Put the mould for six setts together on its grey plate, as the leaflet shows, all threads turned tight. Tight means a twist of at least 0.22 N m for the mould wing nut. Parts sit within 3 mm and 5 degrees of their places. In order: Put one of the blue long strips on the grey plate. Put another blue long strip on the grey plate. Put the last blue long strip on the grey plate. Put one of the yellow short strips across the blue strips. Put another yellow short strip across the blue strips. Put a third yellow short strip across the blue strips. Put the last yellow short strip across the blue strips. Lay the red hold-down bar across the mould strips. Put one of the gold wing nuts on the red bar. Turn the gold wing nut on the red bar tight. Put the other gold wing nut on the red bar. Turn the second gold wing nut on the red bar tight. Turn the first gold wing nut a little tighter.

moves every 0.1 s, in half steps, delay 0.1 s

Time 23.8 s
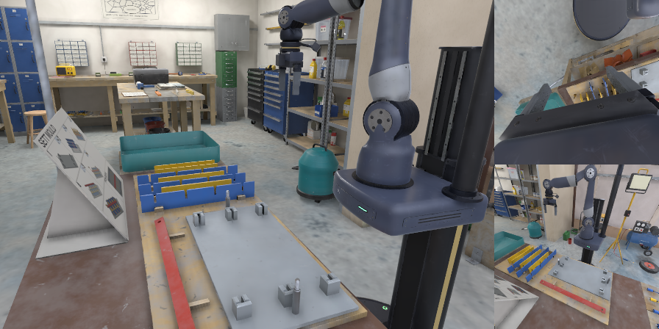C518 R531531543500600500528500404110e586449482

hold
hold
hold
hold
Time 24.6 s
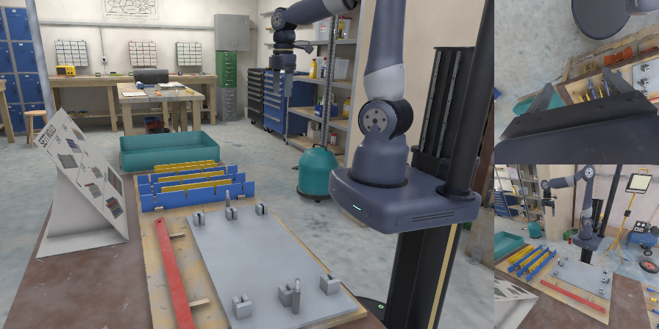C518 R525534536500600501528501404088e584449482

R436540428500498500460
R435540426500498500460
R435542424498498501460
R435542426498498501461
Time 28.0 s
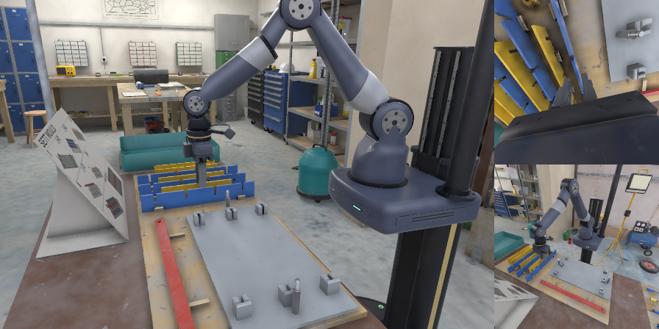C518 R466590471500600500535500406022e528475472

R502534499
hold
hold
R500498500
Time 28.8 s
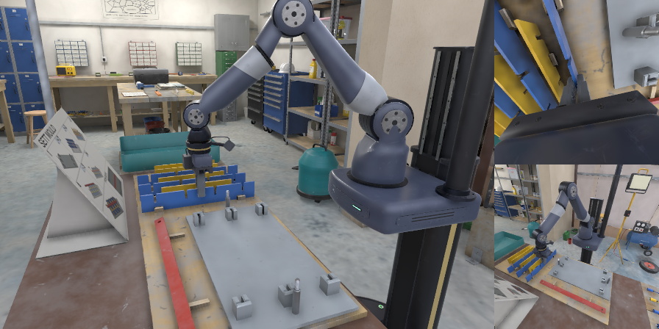C518 R466596470500600500535501406005e526477472

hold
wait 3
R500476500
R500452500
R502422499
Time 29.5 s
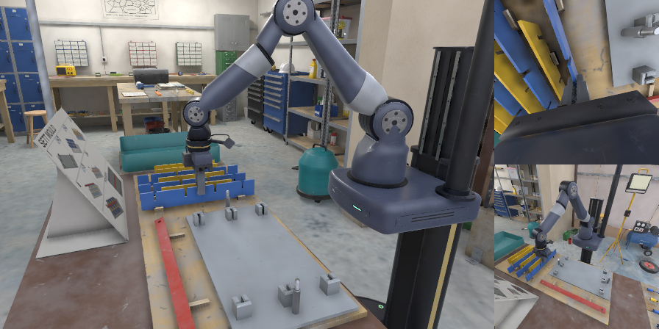C518 R466591470499600500535501406005e528475472

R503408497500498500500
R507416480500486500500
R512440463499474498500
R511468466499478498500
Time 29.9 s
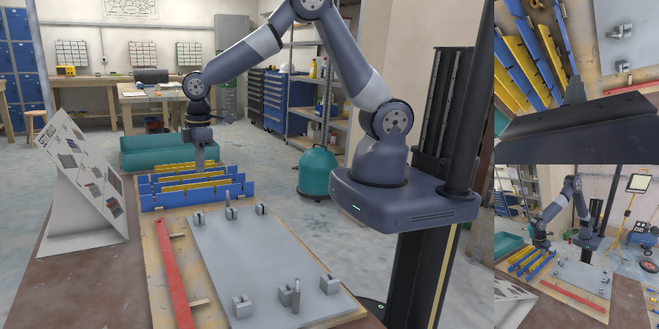C518 R467575467499600500541501409000e535468471

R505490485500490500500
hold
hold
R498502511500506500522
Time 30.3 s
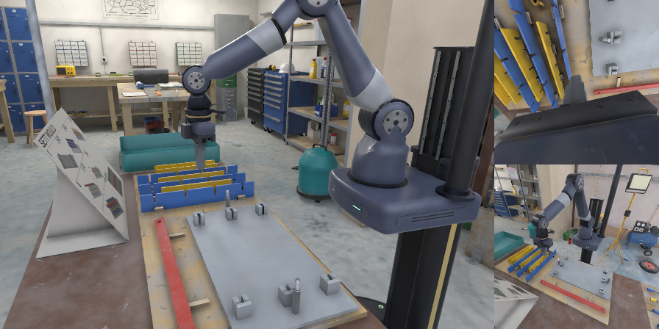C518 R468572464500600500548501412000e538467470

R495510521500514500500
R494536528500520500500
R494562528500520500500
R497564520500512500500
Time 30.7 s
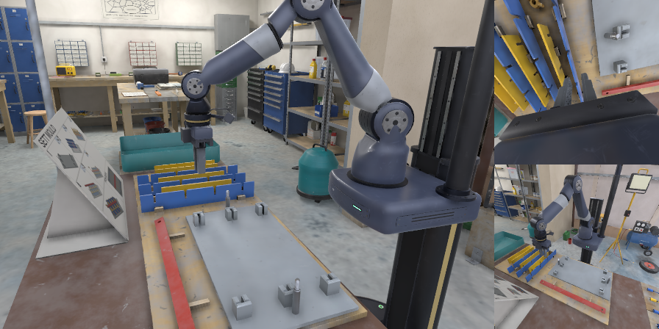C518 R466580469500600500537501407022e533470472

R499548509
R501526502
hold
hold
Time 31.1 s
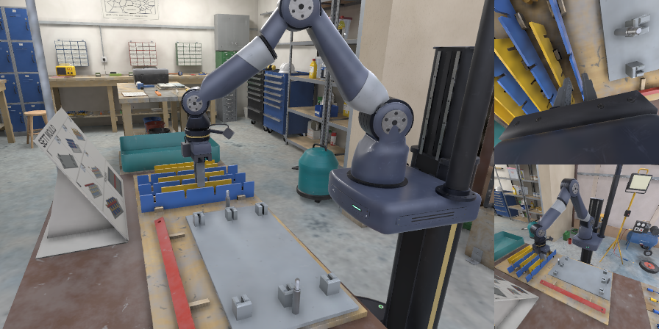C518 R466587470500600500535501406022e530473472

hold
R503514501
R503532501500502500500
R500538500
R500536500
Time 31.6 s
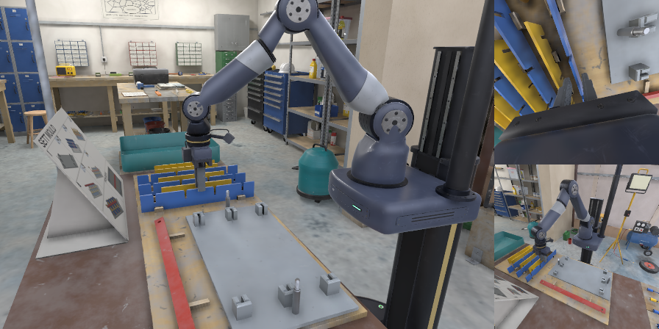C518 R466592470500600501534501406022e528475472

R502520499
R503506501
hold
R501498502500500500478
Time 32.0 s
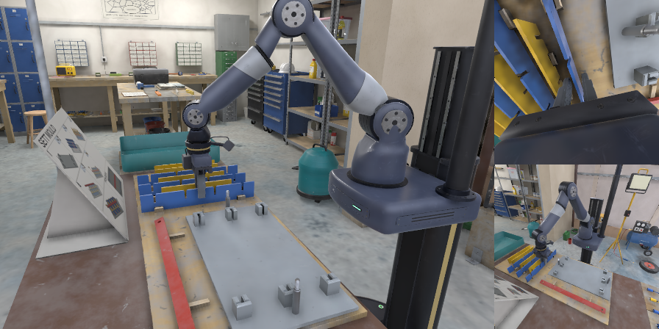C518 R466596470500600501534501406022e525477472

hold
hold
hold
hold
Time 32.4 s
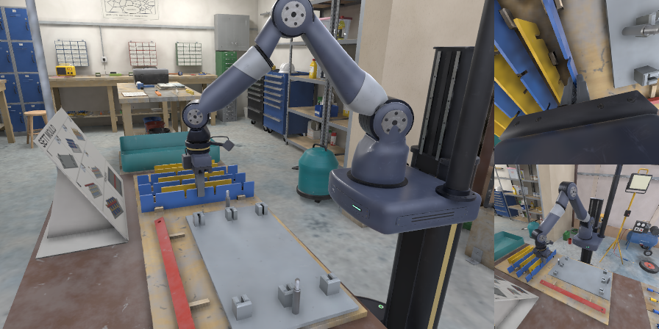C518 R466596470500600500534500406004e525477472

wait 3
R503476501
R503452501
R502422499
R503408497501498502500
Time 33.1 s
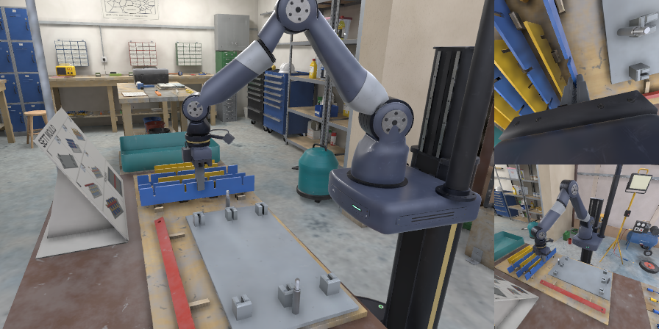C518 R466589470500600501534501406004e528475472

R507412480500486500500
R511436462500474500500
R513466450500468500500
R515488445500464500500
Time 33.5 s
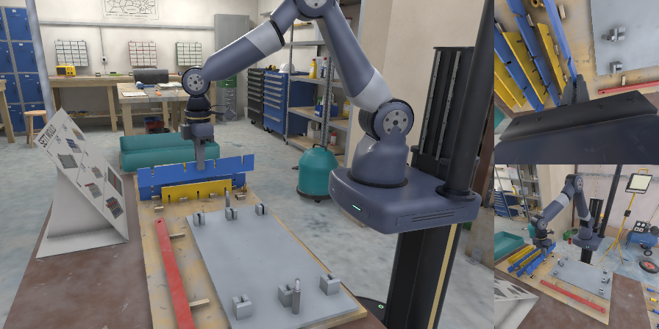C518 R467573465499600501546501411004e537467470

R517500442500462500500
R515500445498464501500
R515498445498464501500
R517498444500464500500
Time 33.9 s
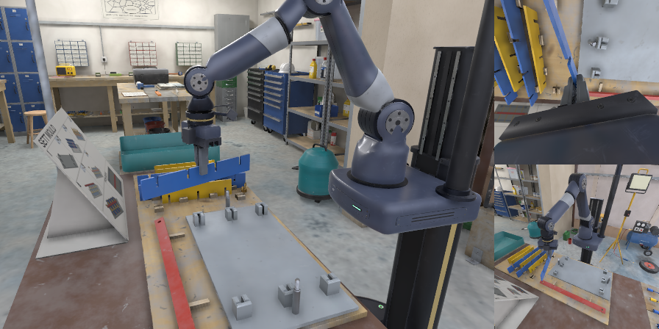C518 R471572451499600500571501430004e539466464

R517498442500464500500
R517498444500464500500
R515498445500462500500
R515498445500464500500
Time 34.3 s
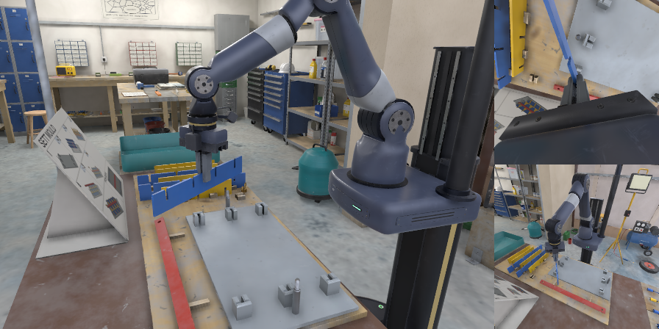C518 R474572438499600501588501452004e541466458

R515498443499464498500
R517498442498462501500
R517498444498462501500
R517498444500464500500
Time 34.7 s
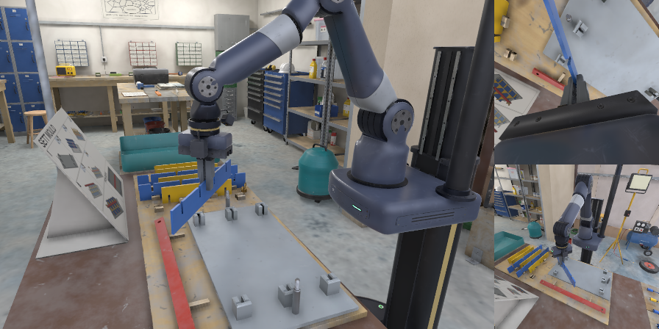C518 R476573427499600500597501475004e541466454

R515498445500464500500
R515498445500464500500
R515498445500464500500
R515500445500464500500
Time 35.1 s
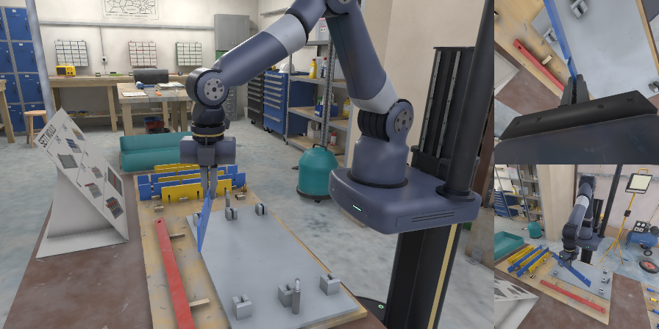C518 R480572413499600501600501506004e543468447

R515500445498464501500
R514504447498466501500
R513526461500474500500
R509546473500482500500
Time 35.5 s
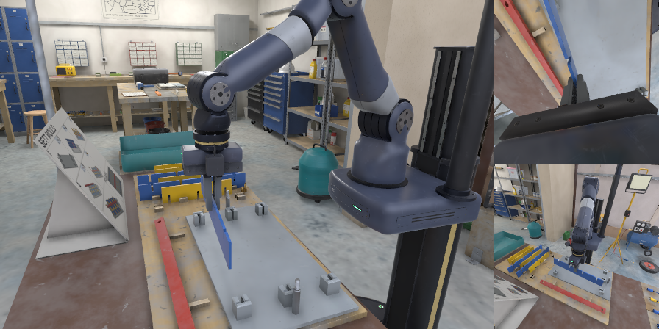C518 R482574402499600500596501529004e543470442

R504550488500490500500
R503544497
R503526501
hold
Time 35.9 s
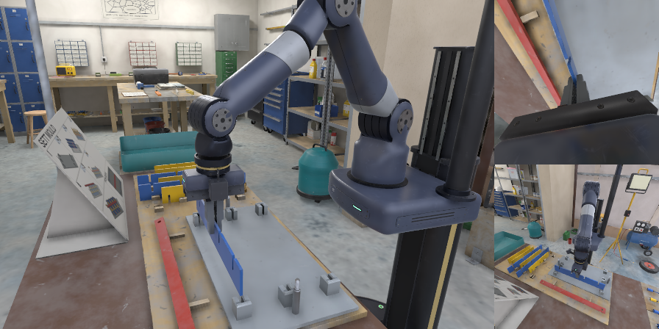C518 R483585399499600500594501535004e539475437

hold
R501496504
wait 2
R499498503
R500498504
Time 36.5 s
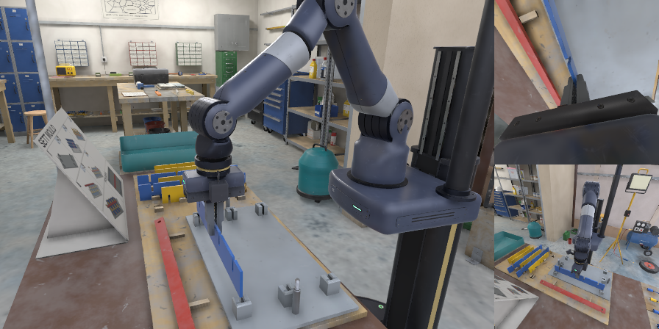C518 R483585399499600500594501535004e539475438

hold
hold
hold
R503498501497500499500
R504498500495500498500
